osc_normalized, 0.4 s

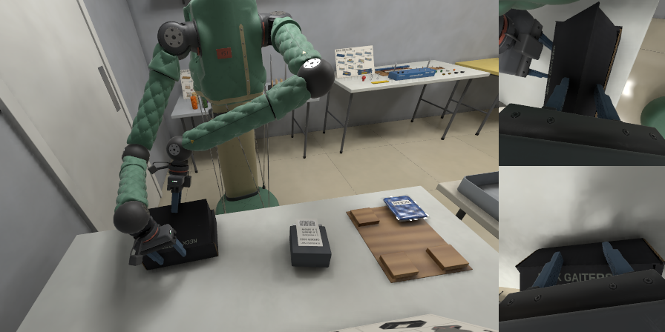R 764 -417 66, 3 24 -97, -11 -96 -24, 70. L 625 -377 149, 37 -30 -88, -90 11 -42, 44. Base. Camera 1260 -243 709, -80 19 -58, 28 96 -8

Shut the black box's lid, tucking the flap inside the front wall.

[0.000, 0.000, 0.000, 0.000, 0.000, 0.000, -0.27, -0.011, -0.001, -0.155, -0.028, -0.239, -0.004, 0.11, 0.000, 0.000, 0.000]
